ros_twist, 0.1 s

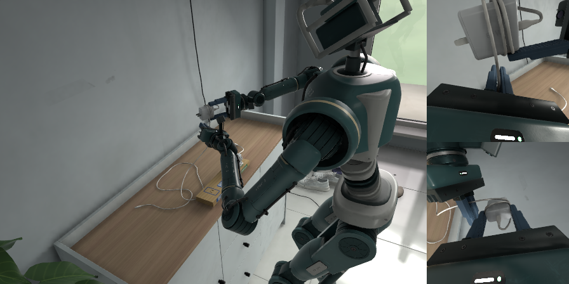R 525 -22 308, 51 86 0, -6 3 100, 52. L 565 -6 239, 85 -53 2, -47 -77 -43, 6. Base. Camera -104 895 809, 49 -71 -50, -84 -53 -8

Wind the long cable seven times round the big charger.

right_twist: {linear: {x: 0.004, y: 0.007, z: 0.001}, angular: {x: 1.10, y: 1.84, z: -0.08}}
right_gripper: {position: 0.042}
left_twist: {linear: {x: 0.008, y: 0.019, z: 0.000}, angular: {x: 0.00, y: 0.00, z: 0.00}}
left_gripper: {position: 0.008}
cmd_vel: {linear: {x: 0.000, y: 0.000}, angular: {z: 0.00}}
